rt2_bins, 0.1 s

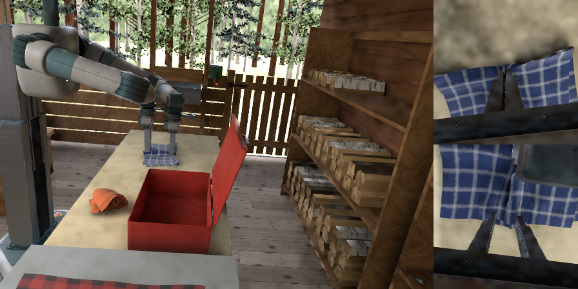R 484 -30 827, 2 0 -100, 4 -100 0, 40. L 600 -36 814, -2 0 -100, 5 -100 0, 3. Base. Camera 721 -1488 1386, 6 94 -33, 100 -3 9

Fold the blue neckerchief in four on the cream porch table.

0 128 128 127 128 128 128 176 128 128 128 128 128 128 245 128 128 128
